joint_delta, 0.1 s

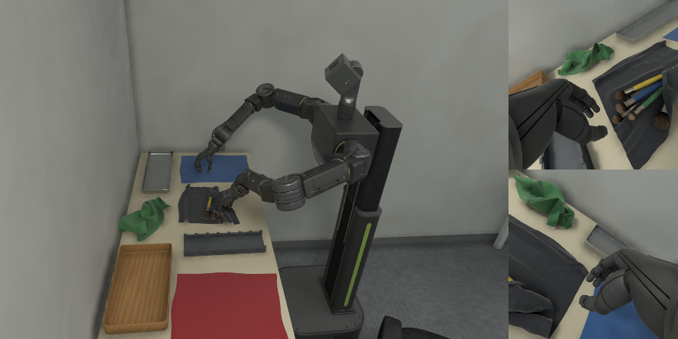R joints 91 54 -117 94 60 -35 66, 579 -257 94, -5 19 -98, 100 -5 -6, 22, tips 13 22 104, 18 57 106, 4 57 105, -11 57 102, -23 58 92. L joints 88 33 -114 110 41 -51 103, 505 36 105, -7 -27 -96, -100 5 6, 22, tips 13 -22 105, 18 -57 105, 3 -57 105, -11 -57 102, -23 -59 92. Torso joints 735. Base. Camera 636 1297 1069, -16 -84 -52, -99 14 7

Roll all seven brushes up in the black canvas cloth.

R518514474517570493460500t500500499i500500499m500501500r500499500l500500500 L500546487564524504506499t500500500m500500500r500500500l500500500 T503 B500500500
